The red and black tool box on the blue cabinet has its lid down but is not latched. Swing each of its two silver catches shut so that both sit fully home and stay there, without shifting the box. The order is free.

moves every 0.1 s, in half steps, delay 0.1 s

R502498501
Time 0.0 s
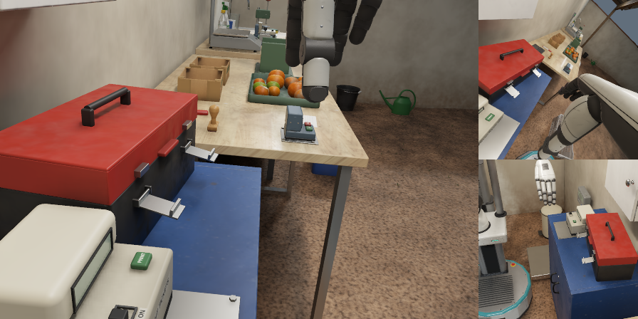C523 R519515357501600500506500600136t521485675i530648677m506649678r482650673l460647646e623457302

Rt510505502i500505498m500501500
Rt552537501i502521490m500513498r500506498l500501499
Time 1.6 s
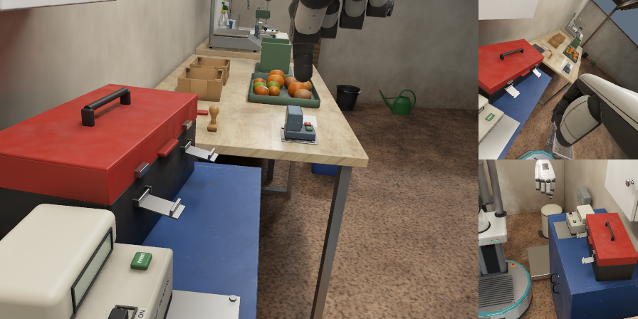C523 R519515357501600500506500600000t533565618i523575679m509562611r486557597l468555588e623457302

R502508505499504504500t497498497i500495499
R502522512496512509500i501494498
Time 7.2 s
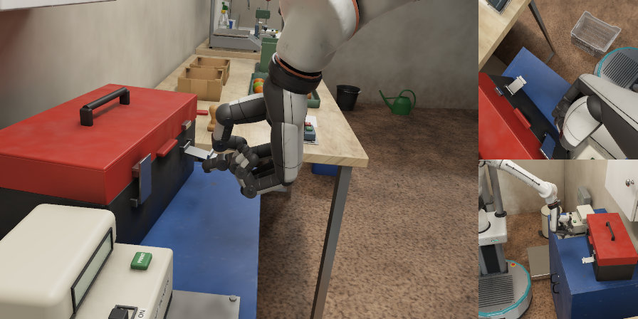C523 R496562397421558521562575523000t530562614i524567677m509562606r486557593l469555585e606463318

R536544572500508504500i500501500
R529544572500510504500
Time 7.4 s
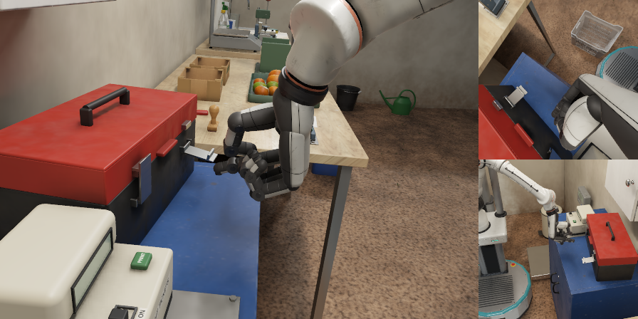C523 R500567405421557524561576521000t530562614i525567677m509562606r486557593l469555585e605463321

R524542574500510504500
R518542578502510505500
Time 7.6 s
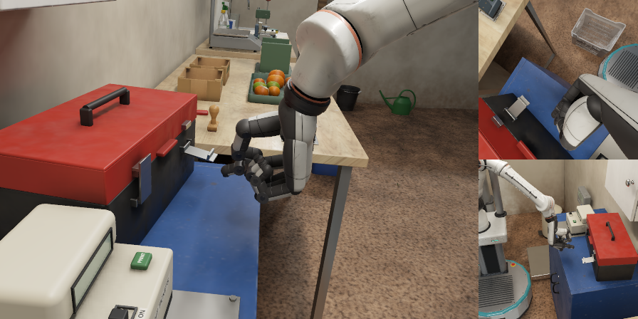C523 R503572413421555526561577519000t529562614i525565676m509562606r486557593l469555585e603465325

R513540581502510505500
R505536578500510504500
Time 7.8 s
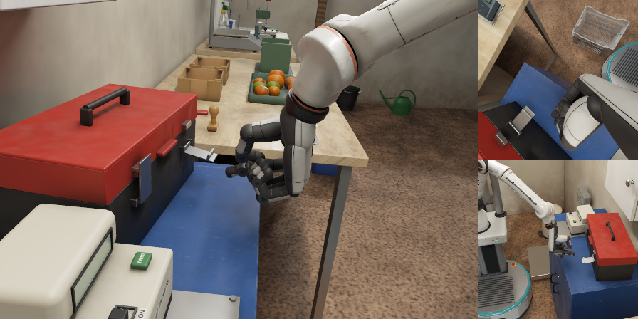C523 R504577422421554529559579517000t529562614i525565676m509562606r486557593l469555585e601468330

R500524565500508504500
R497512546
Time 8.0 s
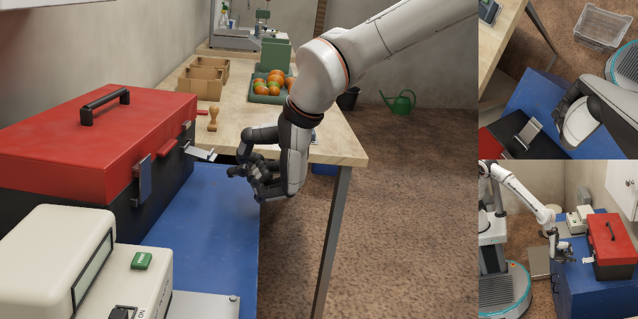C523 R505581431421553531559580515000t529562614i525565676m509562606r486557593l469555585e599471336

R497502523502504501500
hold
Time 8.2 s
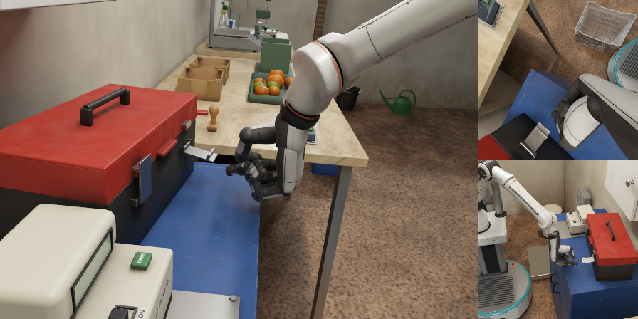C523 R504582436421552532558580514000t529562614i525565676m509562606r486557593l469555585e597474339

hold
hold
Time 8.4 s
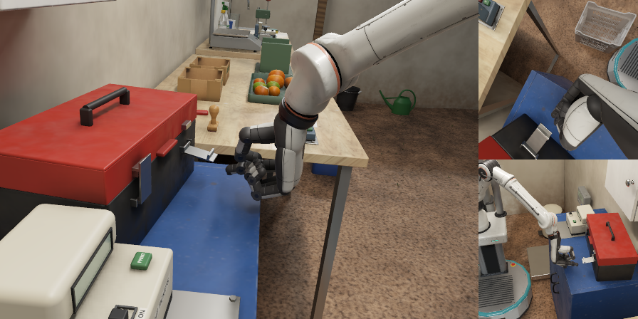C523 R504582436421552533558580514000t529562614i525565676m509562606r486557593l469555585e596474340

hold
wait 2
R501496498
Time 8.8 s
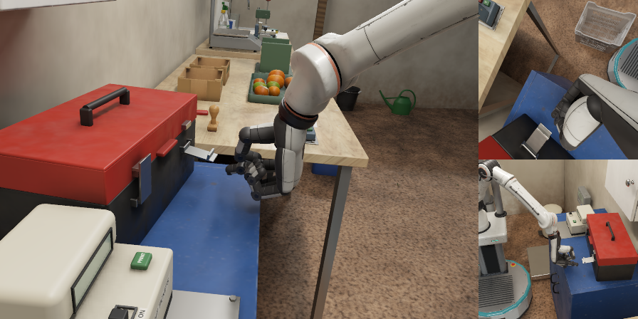C523 R504582436421552533558580514000t529562614i525565676m509562606r486557593l469555585e596474339

hold
hold
hold
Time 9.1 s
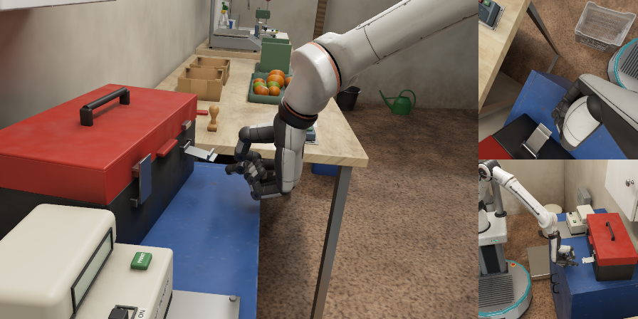C523 R504582436421552533558580514000t529562614i525565676m509562606r486557593l469555585e596474339

R481498499
R461498501
